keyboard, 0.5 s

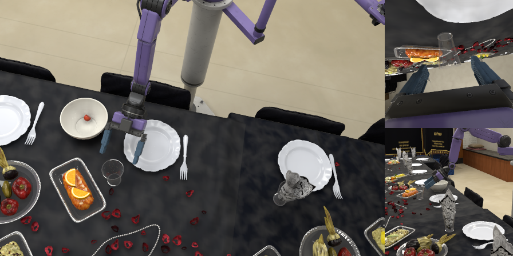R -83 1073 483, -24 57 -79, 96 -1 -29, 94. Camera 1919, 11 87 48, 99 -13 0

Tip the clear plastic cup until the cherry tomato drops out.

> d9 r37 w30
